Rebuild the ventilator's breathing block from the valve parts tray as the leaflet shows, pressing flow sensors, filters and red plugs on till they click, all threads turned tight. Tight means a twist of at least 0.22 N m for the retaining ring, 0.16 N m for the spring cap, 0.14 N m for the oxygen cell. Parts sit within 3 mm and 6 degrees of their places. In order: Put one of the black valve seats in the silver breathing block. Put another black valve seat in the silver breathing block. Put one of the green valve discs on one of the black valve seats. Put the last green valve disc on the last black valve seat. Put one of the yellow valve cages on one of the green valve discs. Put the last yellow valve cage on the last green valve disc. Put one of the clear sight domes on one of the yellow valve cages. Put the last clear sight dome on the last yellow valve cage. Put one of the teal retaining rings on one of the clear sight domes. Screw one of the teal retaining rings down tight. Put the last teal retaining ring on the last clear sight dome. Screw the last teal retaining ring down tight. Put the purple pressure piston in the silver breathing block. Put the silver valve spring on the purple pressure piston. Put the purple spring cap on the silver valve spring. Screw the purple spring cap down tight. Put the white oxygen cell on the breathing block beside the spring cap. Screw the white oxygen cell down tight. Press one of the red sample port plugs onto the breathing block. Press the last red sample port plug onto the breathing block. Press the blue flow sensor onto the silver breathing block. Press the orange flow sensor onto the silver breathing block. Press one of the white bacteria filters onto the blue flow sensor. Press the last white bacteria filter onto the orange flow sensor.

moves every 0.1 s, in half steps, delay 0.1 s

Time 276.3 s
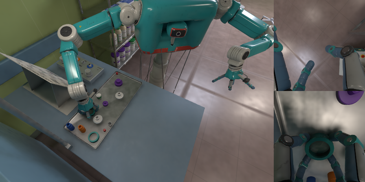C554 R431674342500600500527500404053t500467623i534500624m500533623r467500624e415593407 L641642371533592480441503419035t500525624i596500608m500476623r404500608e685592421

Rt500509497i486500496m500486496r513500496
Rt500515494i478500491m500478491r522500491
Rt500517494i476500490m500476490r524500490
R500492502r523500491
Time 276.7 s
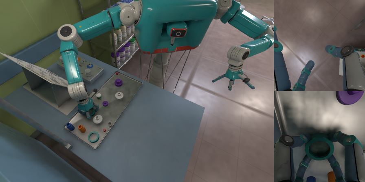C554 R431674342500600500527500404050t500468623i532500623m500531623r469500623e415593407 L641642371533592480441503419035t500525624i596500608m500476623r404500608e685593421

R500466502i477500491
R502436502
R503412513500502500500
R508404532500504500500
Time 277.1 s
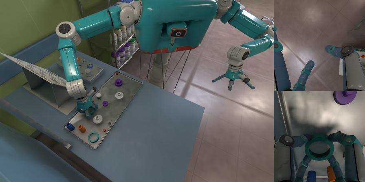C554 R432665343500600500527500404049t500468623i532500623m500531623r469500623e413585409 L641642371533592480441503419035t500525624i596500608m500476623r404500608e685593421

R516426562500506500500
R522452590500506500500
R521472606502506498500
R514482609502506498500e548326504
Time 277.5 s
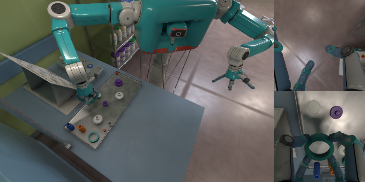C554 R435651357499600499523499403049t500468623i532500623m500531623r469500623e412558417 L641642371533592480441503419035t500525624i596500608m500476623r404500608e685593421

R504486609502508498500e569340490
R490484610500508500500
R476484607500508500500
R468484608500508498500
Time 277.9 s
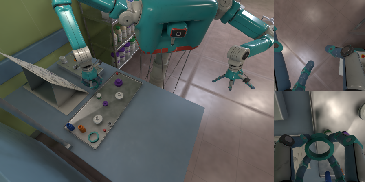C554 R435648381499600500518500402049t500468623i532500623m500531623r469500623e426530416 L641642371533592480441503419035t500525624i596500608m500476623r404500608e685593421

R457484601500506498500
R448486595500506500500
R439494589500506500500
R438504581500506500500
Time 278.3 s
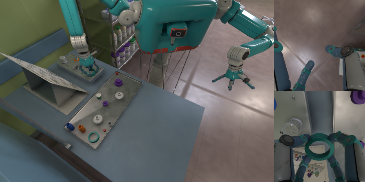C554 R425645402500600500513500401049t500468623i532500623m500531623r469500623e430523426 L641642371533592480441503419035t500525624i596500608m500476623r404500608e685593421

R456524554502504500500
R478540528
R492530511
hold
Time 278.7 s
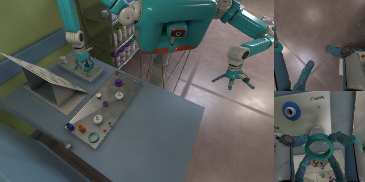C554 R418651412500600500511500401049t500468623i532500623m500531623r469500623e425527426 L641642371533592480441503419035t500525624i596500608m500476623r404500608e685593421

hold
hold
hold
R498500502
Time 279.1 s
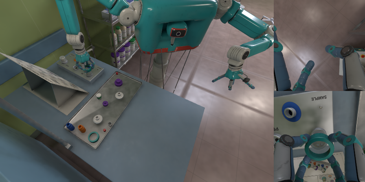C554 R417651412500600500511500401049t500468623i532500623m500531623r469500623e425527426 L641642371533592479441503419035t500525624i596500608m500476623r404500608e685593421

R497502504
R497506504
R500508502
R500508500
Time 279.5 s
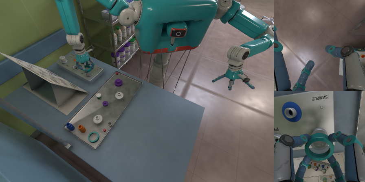C554 R417653413500600500511500401049t500468623i532500623m500531623r469500623e425529425 L641642371533592479441503419035t500525624i596500608m500476623r404500608e685593421

R500508502
R500508502
R500508502
R500508500
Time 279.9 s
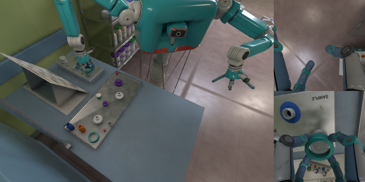C554 R417655413500600500511500401049t500468623i532500623m500531623r469500623e424530422 L641642371533592479441503419035t500525624i596500608m500476623r404500608e685593421

R500508500
R500508502500502500500
R500508502
R500508500
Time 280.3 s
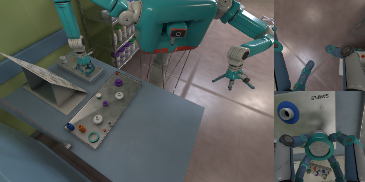C554 R417657412500600500510500401049t500468623i532500623m500531623r469500623e424532418 L641642371533592479441503419035t500525624i596500608m500476623r404500608e685593421

R498508500
R498508502
R500508502
R500508502
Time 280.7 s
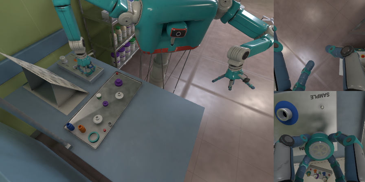C554 R417660412500600500510500401049t500468623i532500623m500531623r469500623e424534414 L641642371533592479441503419035t500525624i596500608m500476623r404500608e685593421

R500508500
R500506500
R500502502
R500502502
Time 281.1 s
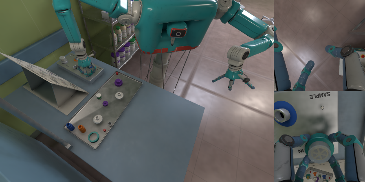C554 R417662412500600500510500401049t500468623i532500623m500531623r469500623e424536411 L641642371533592480441503419035t500525624i596500608m500476623r404500608e685593421

hold
R499502504
hold
R499500504
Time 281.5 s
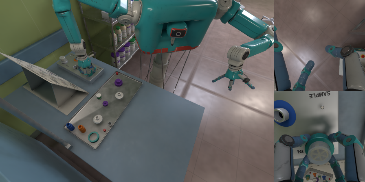C554 R417663412500600500511500401049t500469623i532500623m500531623r469500623e424537410 L641642371533592480441503419035t500525624i596500608m500476623r404500608e685593421

R500498502
hold
hold
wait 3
R499498504500544500500
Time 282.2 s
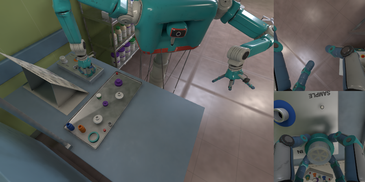C554 R417662412500600500511500401049t500469623i532500623m500531623r469500623e424537410 L641642371533592480441503419035t500525624i596500608m500476623r404500608e685593421

R499498504500590500500
R499498504500608500500
R497498504500610500500
R497498504500610498500
